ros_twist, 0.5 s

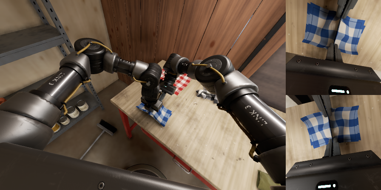R 565 -19 877, -44 24 -86, 46 89 2, 2. L 480 25 880, 13 -7 -99, -46 -89 0, 2. Base. Camera 126 14 1446, 63 12 -77, 18 -98 0

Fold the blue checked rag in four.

right_twist: {linear: {x: -0.003, y: -0.001, z: -0.002}, angular: {x: -0.04, y: -0.08, z: -0.01}}
right_gripper: {position: 0.017}
left_twist: {linear: {x: 0.000, y: 0.000, z: 0.000}, angular: {x: 0.00, y: 0.00, z: 0.00}}
left_gripper: {position: 0.000}
cmd_vel: {linear: {x: 0.000, y: 0.000}, angular: {z: 0.000}}
